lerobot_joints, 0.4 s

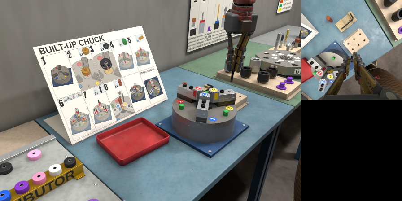R joints -9 1 34 105 -1 39 -147, 493 72 186, 1 -1 -100, -39 -92 1, 11. Torso joints 205. Camera -93 780 507, 75 -47 -47, -53 -85 1
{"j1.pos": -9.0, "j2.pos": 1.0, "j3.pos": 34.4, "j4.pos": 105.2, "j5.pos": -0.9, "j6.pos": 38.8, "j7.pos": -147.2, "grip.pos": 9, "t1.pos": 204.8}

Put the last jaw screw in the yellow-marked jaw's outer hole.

{"j1.pos": -18.5, "j2.pos": -4.2, "j3.pos": 33.7, "j4.pos": 109.6, "j5.pos": 0.1, "j6.pos": 41.0, "j7.pos": -154.5, "grip.pos": 0, "t1.pos": 204.8}
